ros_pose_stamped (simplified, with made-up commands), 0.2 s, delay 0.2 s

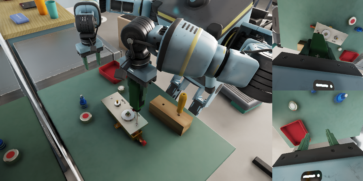R 486 -240 997, 0 -1 -100, 100 0 0, 54. L 502 133 1103, 0 1 -100, 12 -99 -1, 42. Base. Camera 767 456 1517, -45 -56 -69, -79 61 2
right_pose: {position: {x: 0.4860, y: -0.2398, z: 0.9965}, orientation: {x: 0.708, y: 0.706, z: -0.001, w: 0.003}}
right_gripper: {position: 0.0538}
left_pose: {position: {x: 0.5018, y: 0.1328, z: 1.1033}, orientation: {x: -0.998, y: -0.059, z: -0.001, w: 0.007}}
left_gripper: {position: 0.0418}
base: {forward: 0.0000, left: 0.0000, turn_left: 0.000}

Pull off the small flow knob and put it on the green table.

right_pose: {position: {x: 0.4883, y: -0.2396, z: 0.9965}, orientation: {x: 0.708, y: 0.706, z: -0.001, w: 0.003}}
left_pose: {position: {x: 0.5022, y: 0.1339, z: 1.0943}, orientation: {x: -0.998, y: -0.059, z: 0.004, w: 0.005}}
left_gripper: {position: 0.0298}
